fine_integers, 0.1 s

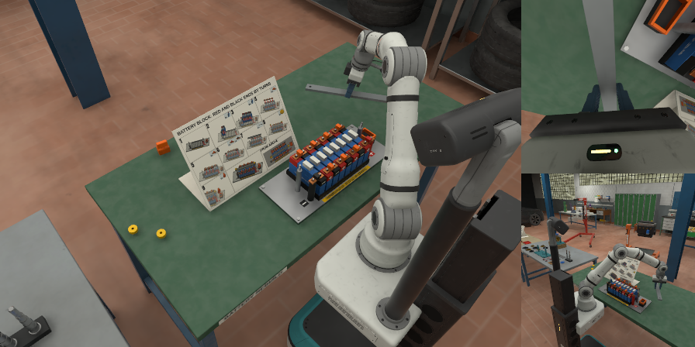R 529 -404 138, 15 6 -99, -46 89 -1, 30. Base. Camera -139 691 1117, 47 -44 -76, -69 -72 -1
52854,-40401,13780,-7129,28986,348,2957,0,0,0

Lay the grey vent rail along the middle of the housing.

48541,-34724,15561,-10775,28027,841,2039,0,0,-4
